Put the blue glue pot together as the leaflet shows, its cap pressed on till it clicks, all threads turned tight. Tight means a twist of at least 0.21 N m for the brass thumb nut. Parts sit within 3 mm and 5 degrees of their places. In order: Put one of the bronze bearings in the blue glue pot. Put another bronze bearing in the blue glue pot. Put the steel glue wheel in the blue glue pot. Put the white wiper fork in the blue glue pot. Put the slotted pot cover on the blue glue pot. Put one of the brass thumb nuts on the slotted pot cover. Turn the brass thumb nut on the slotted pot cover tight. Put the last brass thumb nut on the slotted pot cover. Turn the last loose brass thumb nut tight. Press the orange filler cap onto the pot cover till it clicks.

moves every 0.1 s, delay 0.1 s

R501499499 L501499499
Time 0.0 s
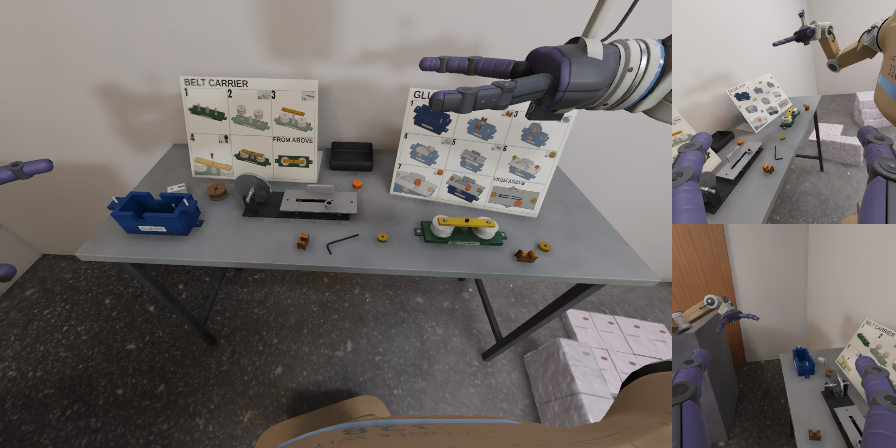C547 R527525328402507517517508598126t500426646i500574647e623564295 L414550303594507534533515407126t500575646i500426647e363558223 E484547

R501496499e502494499 L501496498
R501489498e506485494 L501489498e502494504
R501481498e509474492 L501480498e502487507
R501475498e509468493 L501475499e502482508
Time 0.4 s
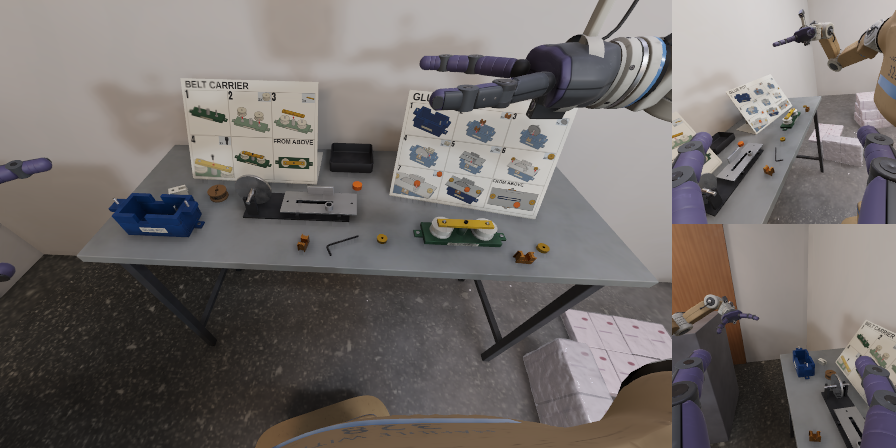C547 R527525328402507517517509598126t500426646i500574647e625561293 L414550303594507534533516407126t500575646i500426647e363559224 E484547

R500473499e507468495 L501473499e502480507
R500475499e505471496 L501476498e502481506
R501478499e505473495 L500477498e502481505
R501482498e505476493 L501481499e502482504
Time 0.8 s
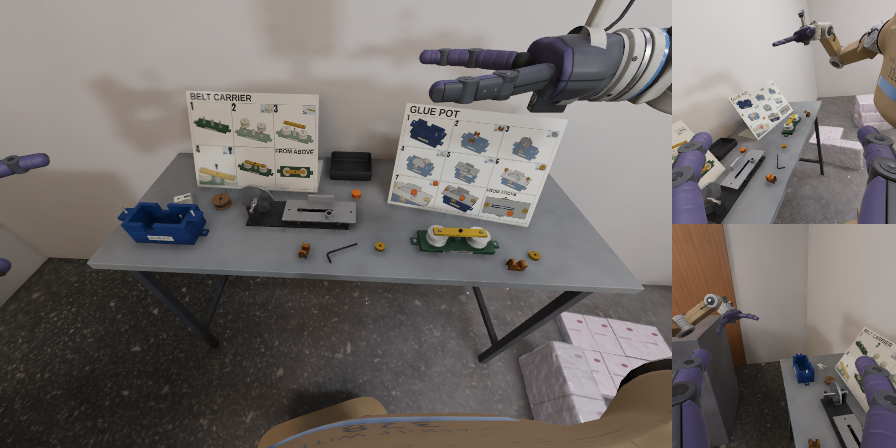C547 R527524329402507517517509598126t500426646i500574647e627557291 L414549303594507534533515407126t500575646i500426647e364560227 E484547

R501488498e504481493 L501487499e502486504
Re503491495
hold
hold
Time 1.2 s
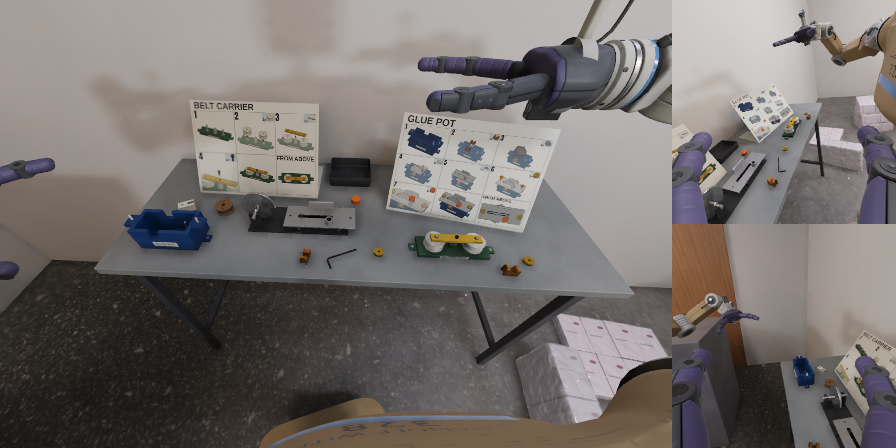C547 R527526329402507517517509598126t500426646i500574647e629557289 L414550304594507534533515407126t500575646i500426647e364562228 E484547

hold
R501500499t500501500i500499500 L501499498501500501500t500499500i500501500
R505505500497501497500t500512500i500488500 L504503498504500504500t500488500i500512500
R510512501493502494500 L508508498509501508500i500512500e498495494
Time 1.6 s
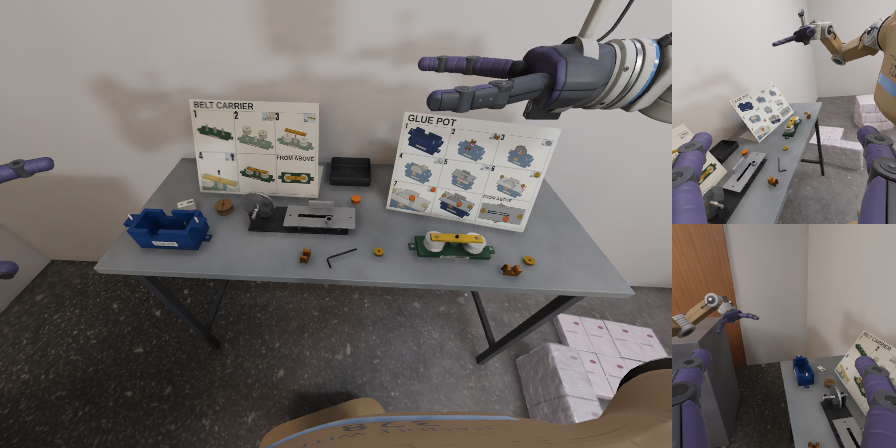C547 R527527329402509517518510598126t500429647i500571647e629556289 L414551303594508534532518407126t500572646i500429647e364561227 E484547

R519525502486505488500t500511499i500489499 L514515498518502515500t500489500i500511500e497494492
R526536504481508483500t500507499i500490499 L519522498525504521500t500493500i500511500
R531544506477511480500t500506500i500489500 L523527497530506525500t500494500i500511500
R534548507476514479500t500505500i500488500 L525530498532508528500t500495500i500511500
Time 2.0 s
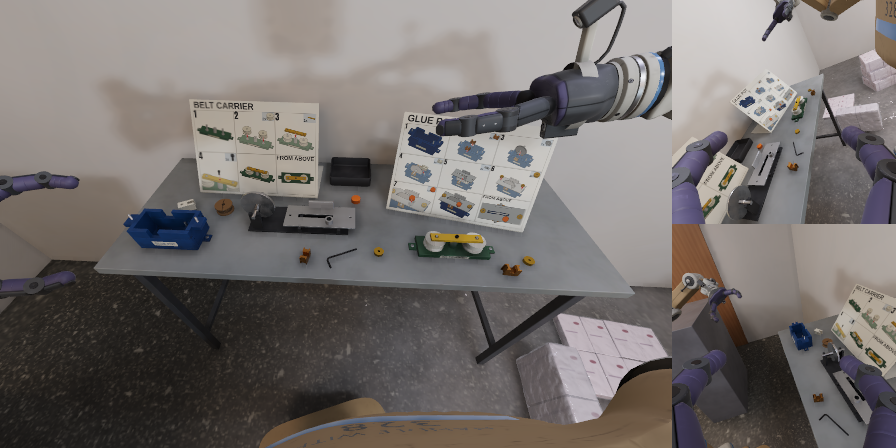C547 R537542332409535522532529590097t500442646i500555646e633549284 L422561303591523534516556419097t500558647i500444647e363560225 E484547

R535550506477517478500t500506500i500488500 L526532498532511530500t500494500i500511500
R535551506478519478500t500507500i500488500 L526533497533514530500t500493500i500511500
R534550506481521478500t500508500i500488500 L525532497531516529500t500492500i500511500
R535552507482524478500t500508500i500488500 L526532497531518530500t500492500i500511500
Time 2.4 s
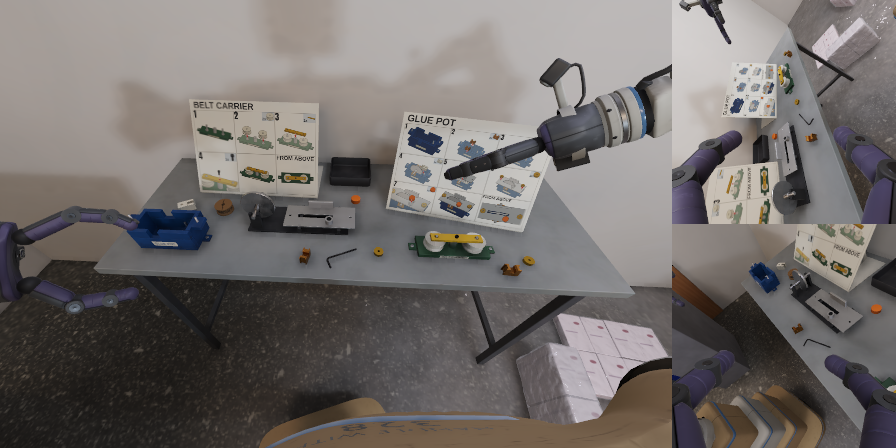C547 R552564336431567527564540566076t500450646i500542647e636536279 L432575303583544533473585454077t500550646i500457647e363560227 E484547

R534552506485527479500t500508500i500488500 L527532497530520531500t500492500i500512500
R533551506487527480500t500508500i500490500 L526532498528522530500t500492500i500512500
R533552507490529480500t500508500i500495500 L526533498527524530500t500492500i500511500
R532551507493529480500t500511500i500496500 L526532498525525529500t500490500i500506500e511499532
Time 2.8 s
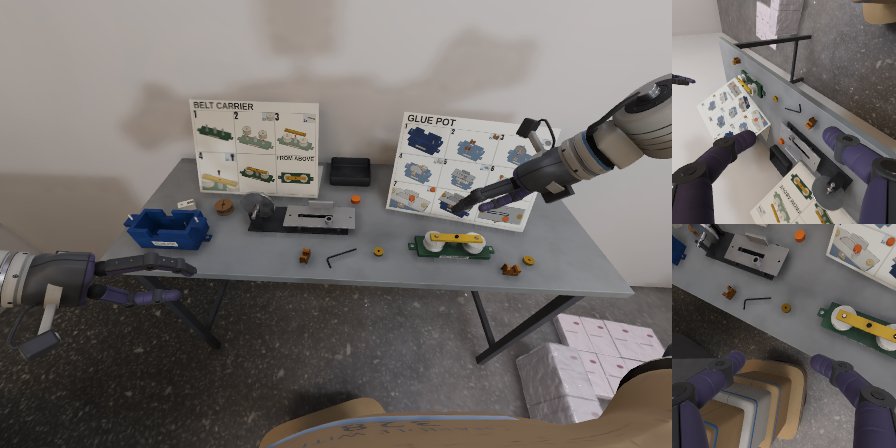C547 R567588340467589531593526526054t500460646i500530647e630515281 L443590303569564532431572504054t500541646i500470647e367562238 E484547

R530549506496528482500t500512500i500498500 L527532498523528529500t500488500i500504500e513491538
R526543505499525484500t500506499i500488497 L527532497522530529500t500492500e517487542
R518531504501519489500t500503500i500499500 L526532497519531528500t500493498i500513496e521485544
R511519502502512493500t500508498i500489497 L526532497518532528500t500496500i500501500e527481547
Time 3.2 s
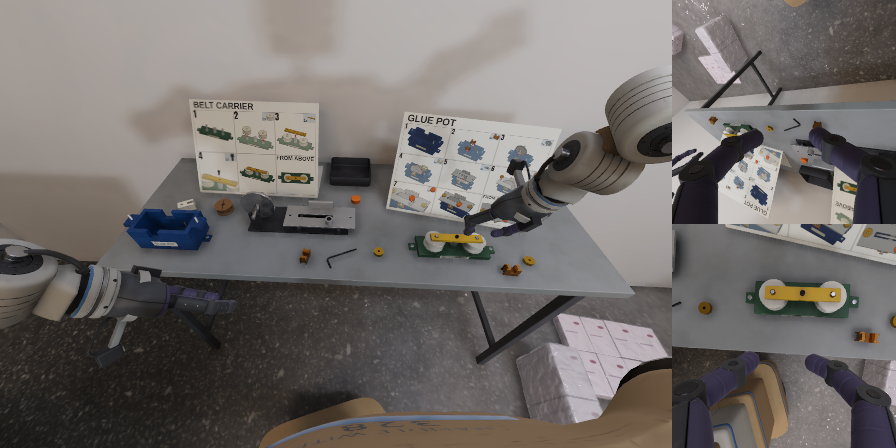C547 R579605342497594533600505494038t500469646i500524646e620508293 L453603302555578529421537549040t500530646i500474647e371560250 E484547

R505509500501506496500t500502500i500505501 L527533497516533528500t500497500i500498500e536478551
L527533497514534527500e544479550
L524530497510533525500e549485544
R500498498t500499501 L521527497508530522500e549486536
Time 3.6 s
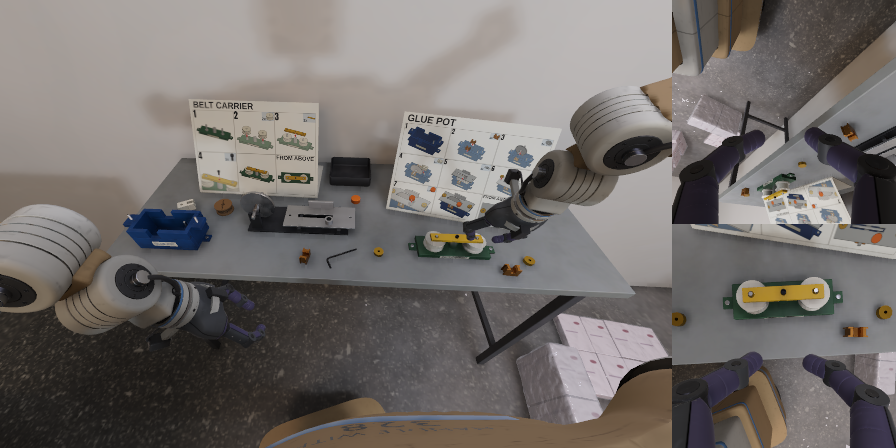C547 R581609342505594534599500486038t500472645i500527646e614507299 L465620301532591525455491589036t500527646i500474646e391550274 E484547

L515519498505522516500e539491524
L509512498503514510500e526495514
L503505498502507505500e513500506
L500501499e505500502
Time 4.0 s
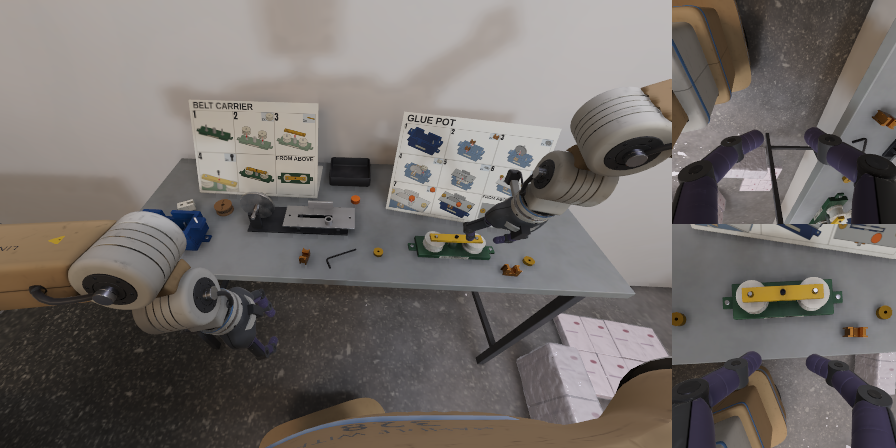C547 R581609342505594534599500486040t500472646i500528646e614507299 L469626301522595524480481596036t500527646i500474646e402548281 E484547

L500499499500500500500
L500499498
hold
hold
